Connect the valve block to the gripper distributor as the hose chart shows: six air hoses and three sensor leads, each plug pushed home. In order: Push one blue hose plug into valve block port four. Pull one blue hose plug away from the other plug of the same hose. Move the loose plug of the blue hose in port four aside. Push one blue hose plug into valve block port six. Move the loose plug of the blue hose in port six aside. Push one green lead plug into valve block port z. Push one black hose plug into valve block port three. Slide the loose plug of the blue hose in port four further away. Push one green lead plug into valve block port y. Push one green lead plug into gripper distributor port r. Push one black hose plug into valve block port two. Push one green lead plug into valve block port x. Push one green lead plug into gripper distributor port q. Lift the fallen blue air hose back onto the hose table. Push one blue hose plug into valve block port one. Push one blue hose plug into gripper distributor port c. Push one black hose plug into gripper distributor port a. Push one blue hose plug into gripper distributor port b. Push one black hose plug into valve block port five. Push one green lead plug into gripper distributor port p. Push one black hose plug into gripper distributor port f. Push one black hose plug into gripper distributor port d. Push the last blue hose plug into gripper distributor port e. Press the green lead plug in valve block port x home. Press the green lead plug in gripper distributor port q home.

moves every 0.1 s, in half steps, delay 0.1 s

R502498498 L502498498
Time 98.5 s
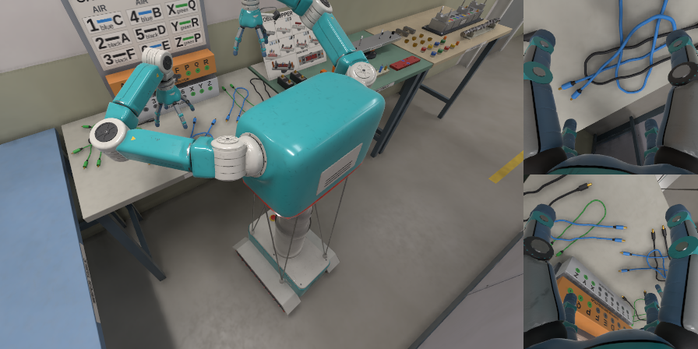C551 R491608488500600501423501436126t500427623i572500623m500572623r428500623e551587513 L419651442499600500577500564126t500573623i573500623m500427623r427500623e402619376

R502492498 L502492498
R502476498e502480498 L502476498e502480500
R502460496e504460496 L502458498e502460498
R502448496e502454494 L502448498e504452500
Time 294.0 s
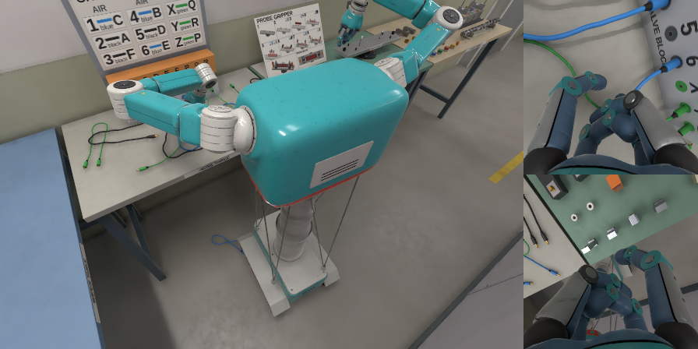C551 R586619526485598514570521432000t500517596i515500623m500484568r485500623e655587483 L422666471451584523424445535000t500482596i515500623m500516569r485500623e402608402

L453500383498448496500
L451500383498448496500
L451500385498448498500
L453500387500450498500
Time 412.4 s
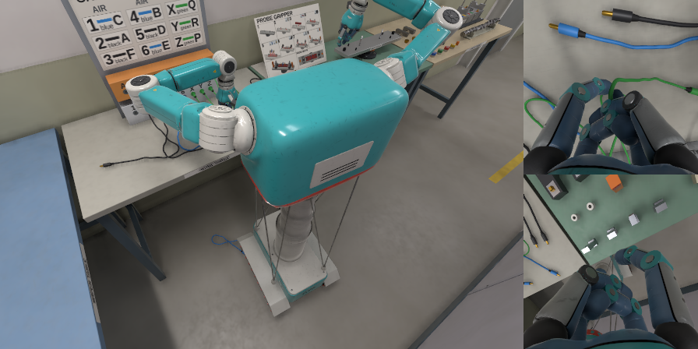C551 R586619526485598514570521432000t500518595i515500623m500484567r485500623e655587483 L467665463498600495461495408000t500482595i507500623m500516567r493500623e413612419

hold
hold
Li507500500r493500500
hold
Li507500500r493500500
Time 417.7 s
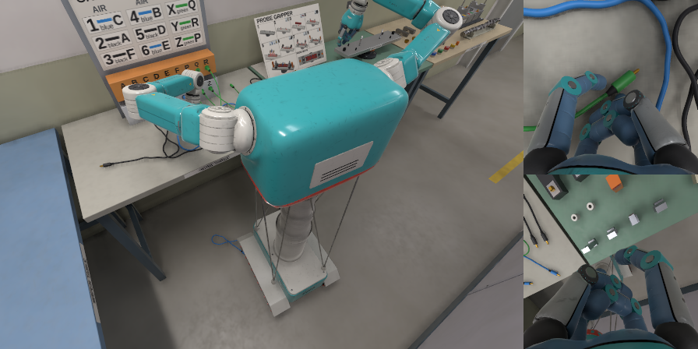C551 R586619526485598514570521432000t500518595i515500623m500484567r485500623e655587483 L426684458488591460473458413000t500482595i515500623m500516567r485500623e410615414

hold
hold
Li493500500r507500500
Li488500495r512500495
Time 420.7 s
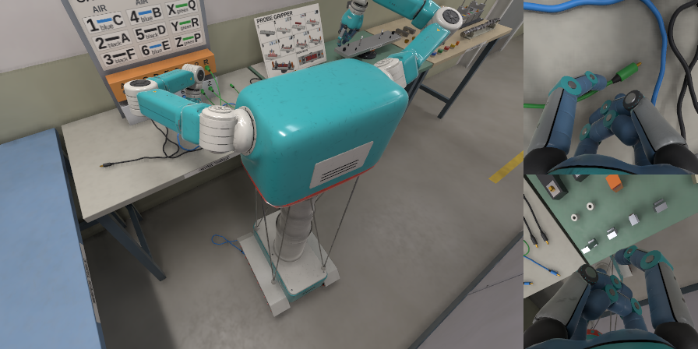C551 R586619526485598514570521432000t500518595i515500623m500484567r485500623e655587483 L428679462488591459474458413000t500482595i515500623m500516567r485500623e412613418

L502494504
hold
hold
hold
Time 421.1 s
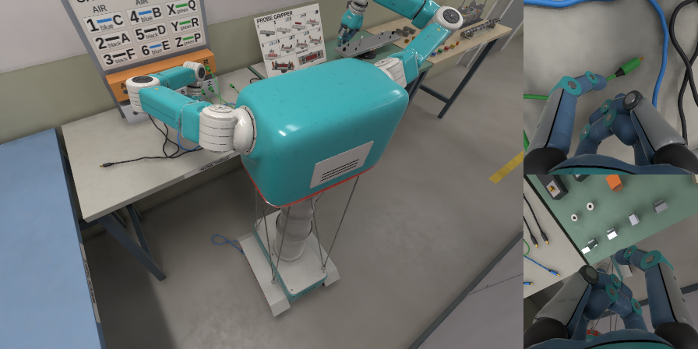C551 R586619526485598514570521432000t500518595i515500623m500484567r485500623e655587483 L428678463488591460473458413000t500482595i515500623m500516567r485500623e413612419

L498502494500498500500
L495504490502494500500
L491508487504492500500
L491510485504492500500
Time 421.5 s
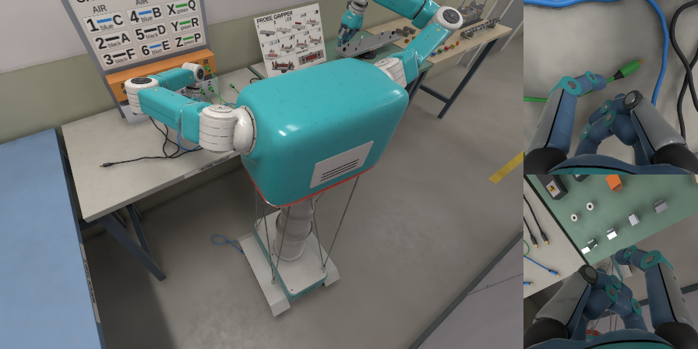C551 R586619526485598514570521432000t500518595i515500623m500484567r485500623e655587483 L427679462489591460476459412000t500482595i515500623m500516567r485500623e412612418

L493512485504494500500
L495512486502494500500
L495516488502496500500
L497518490
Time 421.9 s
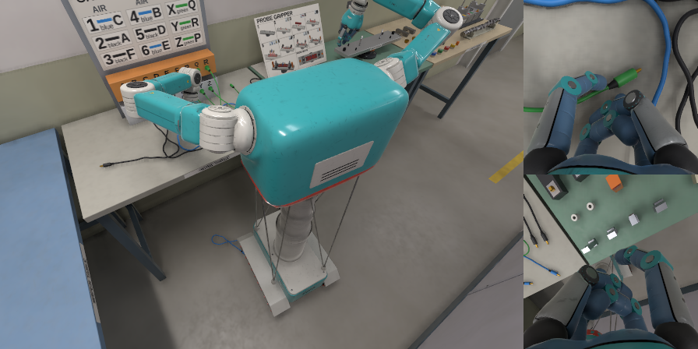C551 R586619526485598514570521432000t500518595i515500623m500484567r485500623e655587483 L425682459491592461480461410000t500482595i515500623m500516567r485500623e409613414

L499514492
L500510496
L500508496
Li500500501
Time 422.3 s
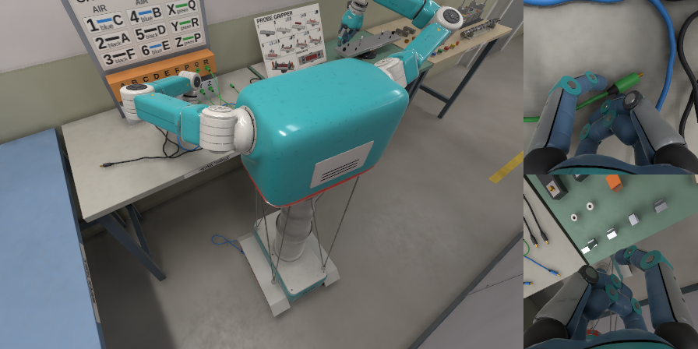C551 R586619526485598514570521432000t500518595i515500623m500484567r485500623e655587483 L425685458491592462480461410000t500482595i515500623m500516567r485500623e409614413

Lr499500501
Li501500502r499500502
Li493500500r507500500
Li489500496r511500496
Lr510500496
Li496500499r503500499
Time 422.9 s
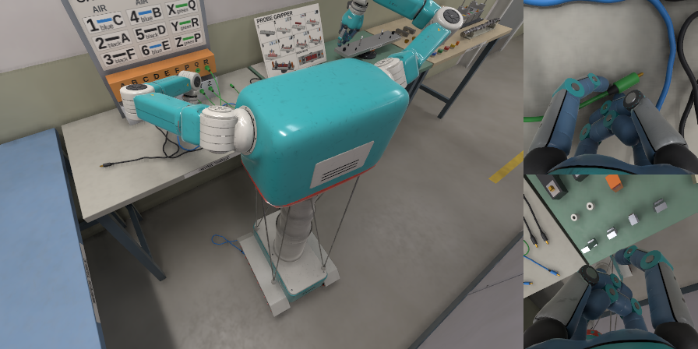C551 R586619526485598514570521432000t500518595i515500623m500484567r485500623e655587483 L425685458491592462480461410000t500482595i508500621m500516567r492500621e409615413

Li504500503r495500503
Li506500504r492500505
Li507499504r491499505
hold
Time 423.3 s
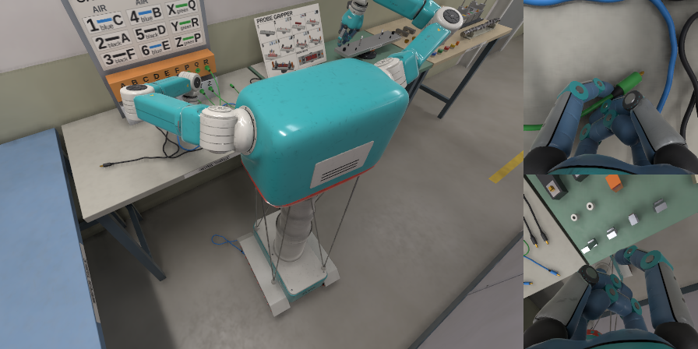C551 R586619526485598514570521432000t500518595i515500623m500484567r485500623e655587483 L425685458491592462480461410000t500482595i506500621m500516567r493500621e409615413

hold
L500504498
hold
hold
hold
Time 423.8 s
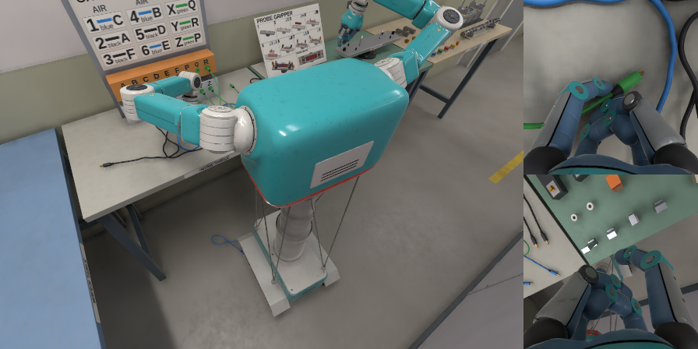C551 R586619526485598514570521432000t500518595i515500623m500484567r485500623e655587483 L425685458491592462480461410000t500482595i506500621m500516567r493500621e409615413

Li492500495r509500495
Li486500491r514500491
hold
Li488500492
hold
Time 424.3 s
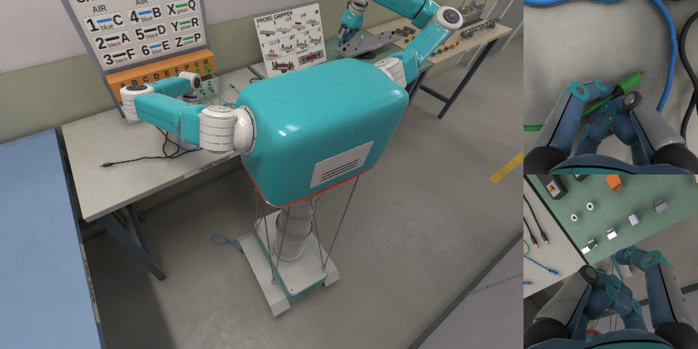C551 R586619526485598514570521432000t500518595i515500623m500484567r485500623e655587483 L425686458491592462480461410000t500482595i504500620m500516567r495500620e409615413

hold
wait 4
Li505500502r493500503
Li511500504r490500504
hold
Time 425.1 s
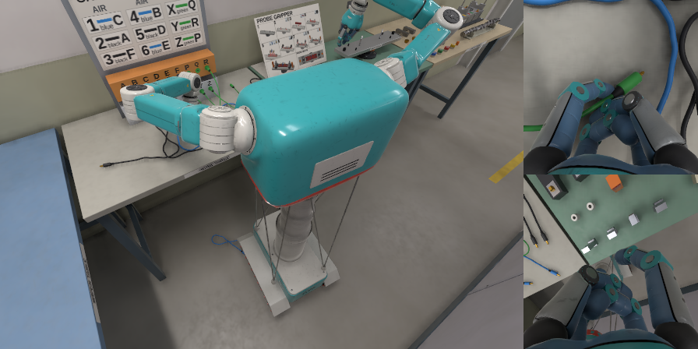C551 R586619526485598514570521432000t500518595i515500623m500484567r485500623e655587483 L425686458491592462480461410000t500482595i505500620m500516567r494500620e409615413

Li512500504r487500504
Li513500505r487500505
Li514500505r485500505
Li516500506r484500506
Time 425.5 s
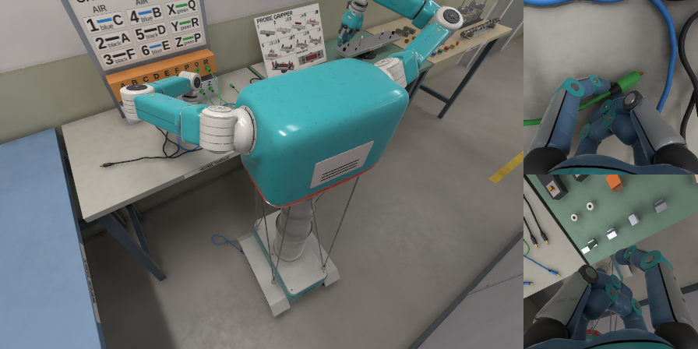C551 R586619526485598514570521432000t500518595i515500623m500484567r485500623e655587483 L425685458491592462480461410000t500482595i511500621m500516567r489500621e409615413

Li516500505r484500505
Li516500505r485500505
hold
hold
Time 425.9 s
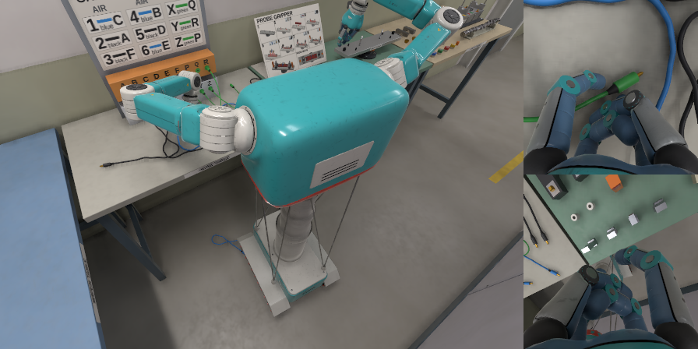C551 R586619526485598514570521432000t500518595i515500623m500484567r485500623e655587483 L425685458491592462480461410000t500482595i518500624m500516567r482500624e409614413

hold
hold
hold
L500504496
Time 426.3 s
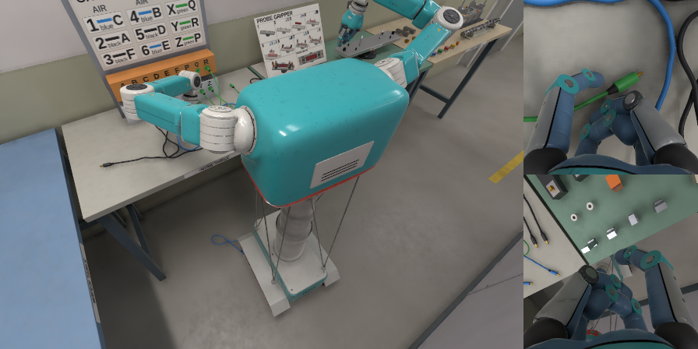C551 R586619526485598514570521432000t500518595i515500623m500484567r485500623e655587483 L425685458491592462480461410000t500482595i519500624m500516567r481500624e409614413

L500500496
L499498492
L499496490i506500502r509500497
Li498500500r513500496
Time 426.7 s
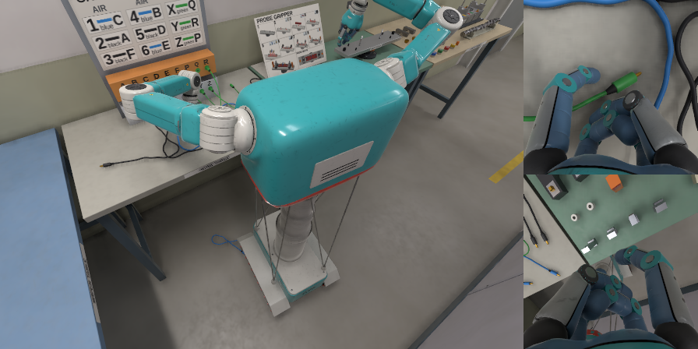C551 R586619526485598514570521432000t500518595i515500623m500484567r485500623e655587483 L425684457491592462480461410000t500482595i526500626m500516567r474500627e408614412

Li497500499r509500497
Li496500499r503500499
Li496500499
hold
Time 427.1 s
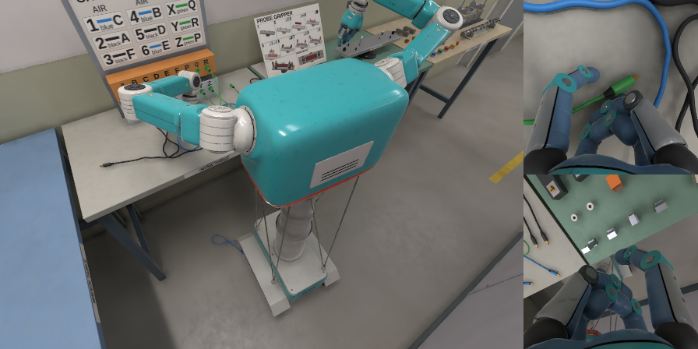C551 R586619526485598514570521432000t500518595i515500623m500484567r485500623e655587483 L425684457491592462480461410000t500482595i524500626m500516567r485500623e408614412

hold
L498496500
L496496502
hold
hold
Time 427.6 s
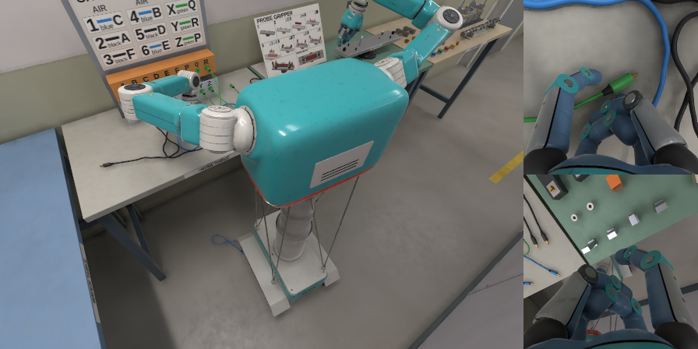C551 R586619526485598514570521432000t500518595i515500623m500484566r485500623e655587483 L424684457491592462480461410000t500482595i522500626m500516567r485500623e408614412

hold
Li491500499r512500495
Li485500494
Li485500494r512500495
Li485500492r511500495
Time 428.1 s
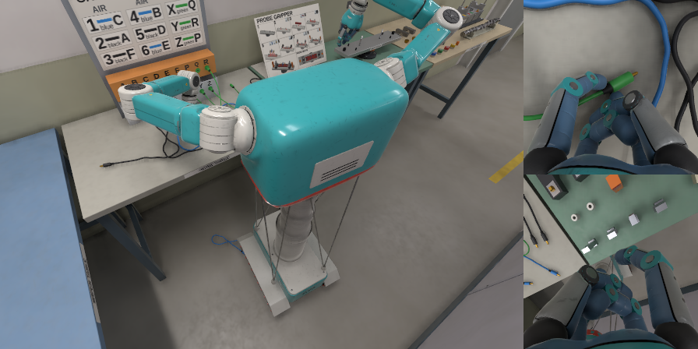C551 R586619526485598514570521432000t500518595i515500623m500484567r485500623e655587483 L424684457491592462480461410000t500482595i513500623m500516567r493500620e408614412

Li486500492r511500495
Li486500491
Li486500492r511500494
hold
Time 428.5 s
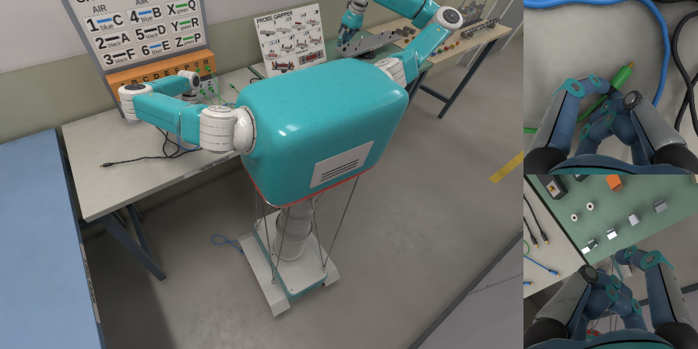C551 R586619526485598514570521432000t500518595i515500623m500484567r485500623e655587483 L424684457491592462480461410000t500482595i510500622m500516567r494500621e408614412

hold
Li486500491r514500490
hold
Lr514500491
Lr513500491
